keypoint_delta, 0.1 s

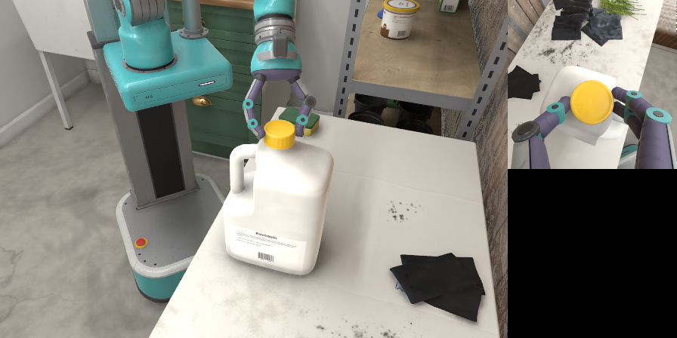R 37 338 478, 4 76 -64, -100 0 -7, 42, tips 0 -29 122, 10 27 123, -10 27 123. Camera 606, 0 66 75, 100 0 0

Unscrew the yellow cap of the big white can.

R479500496522500520559500497t500513497i500492498m500492498
